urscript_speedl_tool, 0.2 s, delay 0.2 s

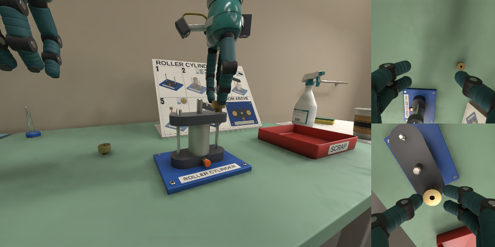R 65 5 266, 0 100 1, 1 -1 100, 26, tips 0 -22 145, 12 21 146, -12 21 146. L -200 -40 197, -1 100 -1, -39 0 92, 57, tips 0 38 145, 12 -37 146, -12 -36 146. Base. Head 1 13. Camera 141, 0 22 98, 100 0 0

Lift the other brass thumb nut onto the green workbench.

speedl(in_tool([-0.002, -0.001, 0.007, -0.01, -0.02, 2.24]), a=5) # right
rq_move(202) # right
set_thumb([0.000, 0.000, 0.000]) # right
set_index([0.000, 0.000, 0.000]) # right
set_middle([0.000, 0.000, 0.000]) # right
speedl(in_tool([0.000, 0.000, 0.000, 0.00, 0.00, 0.00]), a=5) # left
rq_move(140) # left
set_thumb([0.000, 0.000, 0.000]) # left
set_index([0.000, 0.000, 0.000]) # left
set_middle([0.000, 0.000, 0.000]) # left
set_base([0.000, 0.000, 0.00])
set_head([0.00, 0.00])
